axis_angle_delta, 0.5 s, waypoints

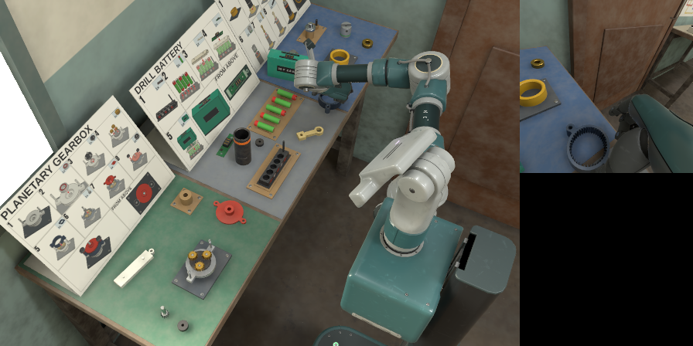R 416 -589 66, 24 -35 -91, -84 -55 -1, 68, tips 15 -10 124, 15 103 124, 6 43 74, -10 41 66, -21 39 60. Base. Camera 39 548 1265, 29 -51 -81, -88 -47 -2

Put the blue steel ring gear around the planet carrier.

position: 0.5 -0.7 -2.1; gripper: 5.8; thumb: 0.0 0.7 0.1; index: 0.0 -0.6 0.1; middle: 0.0 0.0 0.0; ring: 0.0 0.0 0.0; little: 0.0 0.0 0.0
base: 0.0 0.0 0.0
